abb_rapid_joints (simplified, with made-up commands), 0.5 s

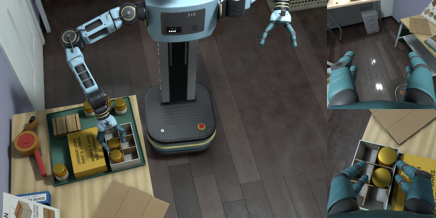R joints 51 75 -62 100 -101 50 -90, 549 -355 888, 49 21 -85, 39 -92 -1, 63, tips 19 -39 131, 19 39 131, -19 40 131, -19 -40 131. L joints 103 134 -60 144 -63 65 -91, 330 367 1185, 80 -18 -57, -25 -97 -4, 112, tips 19 66 131, 19 -66 131, -19 -66 131, -19 66 131. Torso joints 684. Base. Camera 1488 -185 2547, -55 3 -84, 10 99 -3
T_ROB_R: MoveAbsJ [51.0,74.7,-61.7,99.5,-100.8,49.9,-90.2], v10, fine, tool0;
T_ROB_R: g_MoveTo 62.6;
T_ROB_R: Set_thumb [19.0,-39.5,130.7];
T_ROB_R: Set_index [18.6,39.3,131.1];
T_ROB_R: Set_middle [-18.6,40.1,131.1];
T_ROB_R: Set_ring [-18.6,-39.7,130.8];
T_ROB_L: MoveAbsJ [102.8,134.2,-59.6,143.7,-63.0,64.7,-91.2], v10, fine, tool0;
T_ROB_L: g_MoveTo 111.7;
T_ROB_L: Set_thumb [18.6,66.1,131.0];
T_ROB_L: Set_index [18.6,-66.2,131.0];
T_ROB_L: Set_middle [-18.6,-66.2,131.0];
T_ROB_L: Set_ring [-18.6,66.2,131.0];
Set_torso [683.7];
Set_base [0.0,0.0,0.0];

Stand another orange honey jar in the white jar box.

T_ROB_R: MoveAbsJ [53.9,74.6,-59.2,91.8,-106.6,53.3,-76.9], v150, fine, tool0;
T_ROB_R: g_MoveTo 63.2;
T_ROB_R: Set_thumb [18.9,-39.7,130.5];
T_ROB_R: Set_index [18.6,40.2,130.6];
T_ROB_R: Set_middle [-18.6,41.2,131.0];
T_ROB_R: Set_ring [-18.6,-40.1,130.8];
